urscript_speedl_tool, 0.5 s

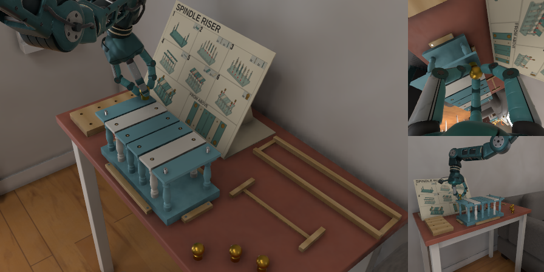R -144 596 947, 37 93 -9, 91 -38 -19, 22, tips 0 -20 152, 17 10 152, -16 9 152. Base. Camera 763, 1 62 78, 100 -1 0

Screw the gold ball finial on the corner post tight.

speedl(in_tool([0.003, 0.000, 0.002, 0.00, -0.81, 1.99]), a=5)
rq_move(242)
set_thumb([0.000, 0.000, 0.000])
set_index([0.002, -0.001, 0.000])
set_middle([-0.002, -0.001, 0.000])
set_base([0.000, 0.000, 0.000])
